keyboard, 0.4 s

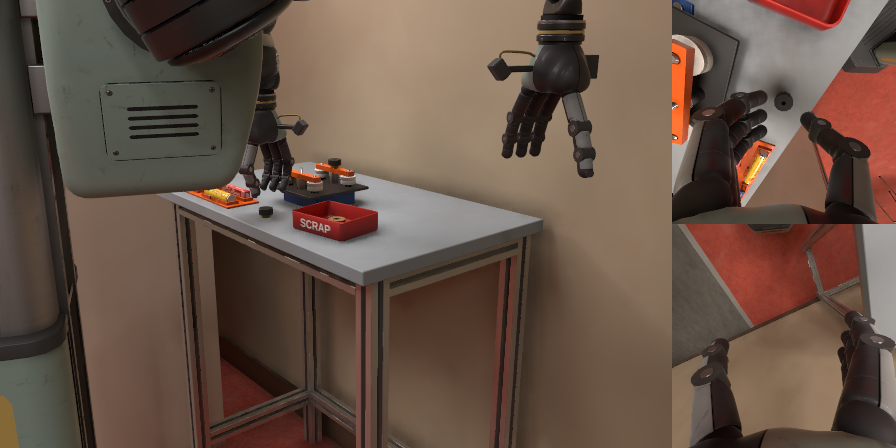R 291 170 903, 0 100 0, -29 0 96, 126, tips 0 -75 145, 23 74 147, 0 74 147, -23 74 147. L -141 290 1260, 1 100 0, -51 0 -86, 38, tips 0 28 145, 23 -27 147, 0 -27 146, -23 -27 146. Base. Camera 353, 0 28 96, 100 1 0

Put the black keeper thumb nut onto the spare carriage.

L> f23 s1
